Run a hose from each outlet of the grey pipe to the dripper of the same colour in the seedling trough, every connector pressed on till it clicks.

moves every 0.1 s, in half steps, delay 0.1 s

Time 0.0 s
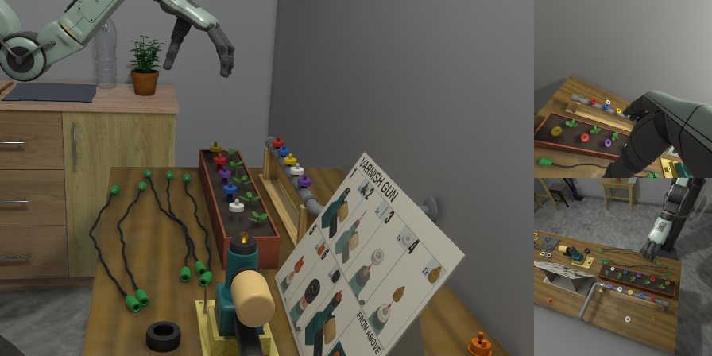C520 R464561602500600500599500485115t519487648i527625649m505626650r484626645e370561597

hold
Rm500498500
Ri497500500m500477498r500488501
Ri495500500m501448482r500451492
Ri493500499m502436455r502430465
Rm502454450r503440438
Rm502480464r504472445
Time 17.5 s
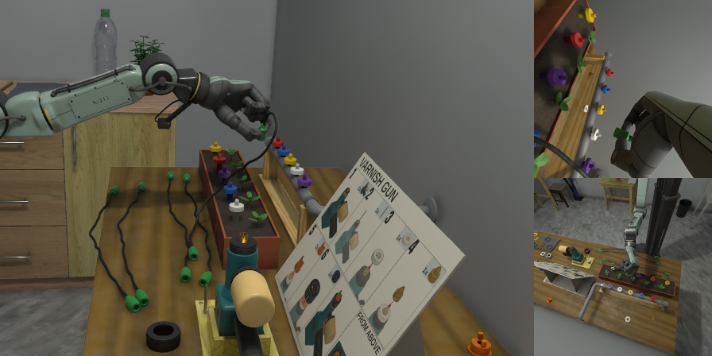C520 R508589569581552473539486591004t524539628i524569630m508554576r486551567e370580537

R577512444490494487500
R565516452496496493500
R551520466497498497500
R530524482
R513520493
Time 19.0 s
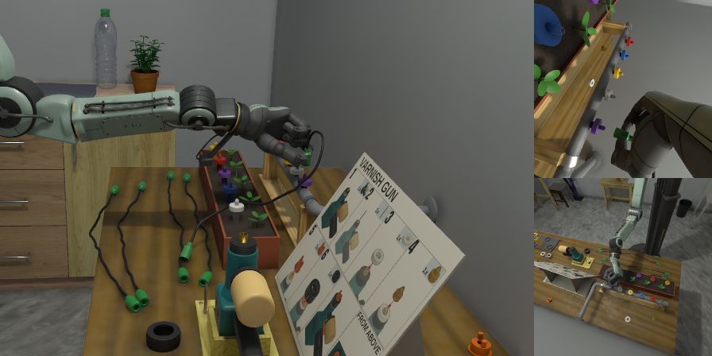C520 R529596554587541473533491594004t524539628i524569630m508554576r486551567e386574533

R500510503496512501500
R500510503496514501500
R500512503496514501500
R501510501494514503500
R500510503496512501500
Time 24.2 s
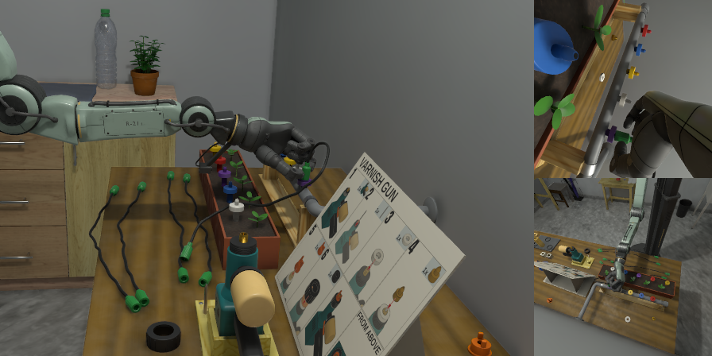C520 R528604555580541456549496587016t522532628i523581630m508552589r486548579e385574538

R451436527503502503500
R460418521510506507500
R460416521517510512500
R444438531524514516500
R425462540528516518500
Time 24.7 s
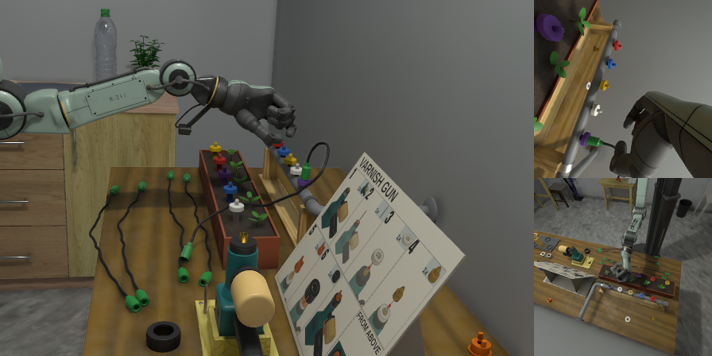C520 R516587562576548457553493585015t522532629i523581630m508552589r487549580e377577539

R418478544528516518500
R418488544529516519500
R420494543529516519500
R418498544529516519500
R418500544529516519500
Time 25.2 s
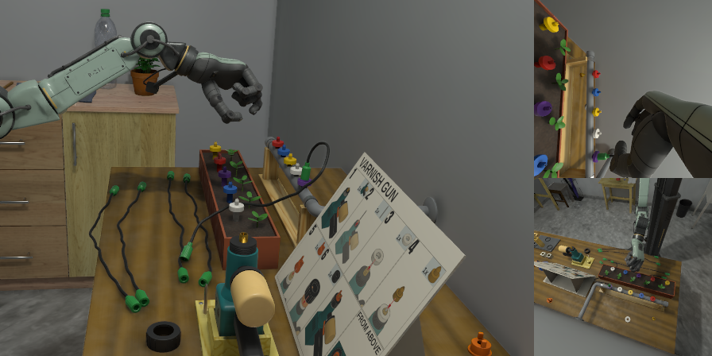C520 R493581574560571463567481572015t522532629i523581630m508552589r487549580e369580541

R417500546529516519500
R417500546529516519500
R417502546529516522500
R418500544529516522500
R418502544529516519500
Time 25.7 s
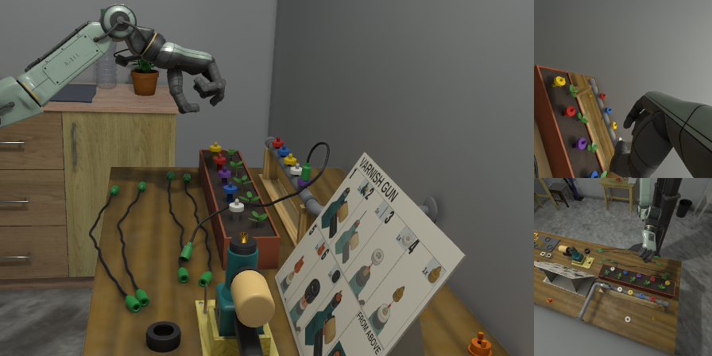C520 R470582587542588478580476555015t522532629i523581630m508552589r487549580e361582542

R417504546529516519500
R417510546531516521500
R418518544531514521500
R421530542528514521500
R428544538528516521500
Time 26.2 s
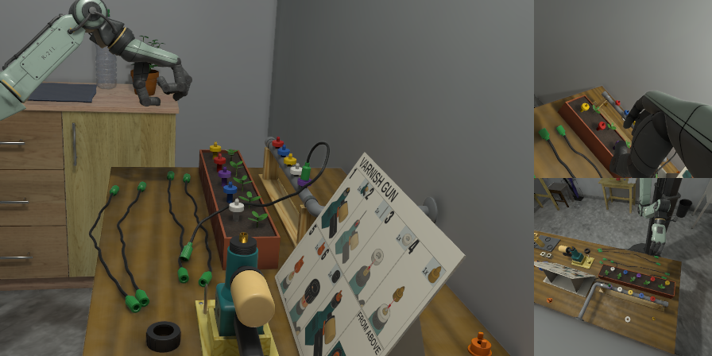C520 R446584601524597500591478535015t522532629i523581630m508552589r487549580e352583539

R438560534531516521500
R455576523531514521500
R473588512529514519500
R489596502529516519500
R496600498528514518500
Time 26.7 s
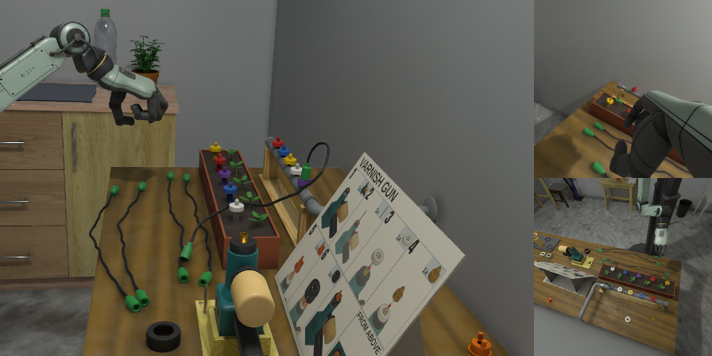C520 R431602610508597524598488516015t522532629i523581630m508552589r487549580e341584530

R500602497526514516500
R501600499522512512500
R500590497515508508500
R500574497508504503500
R501554499
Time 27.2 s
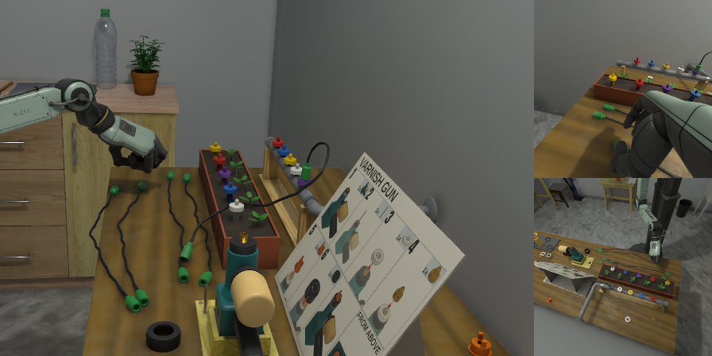C520 R430629610499589545600500503015t522532629i523581630m508552589r487549580e335584524

R501534499
R501514499
hold
R500500500
hold
hold
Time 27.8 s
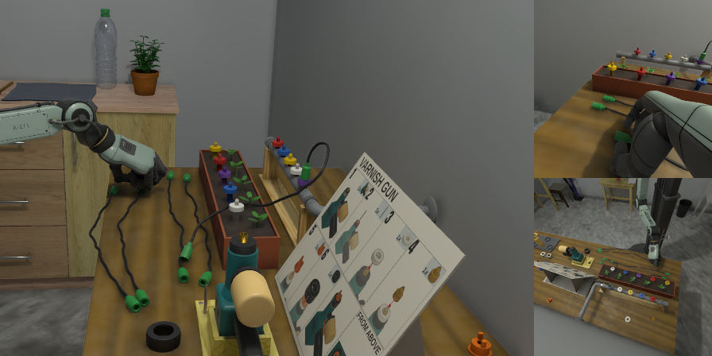C520 R430637610499589546600500502015t522532629i523581630m508552589r487549580e334583524

R506512500
R510524502
R508524500
R503516500
R500508500
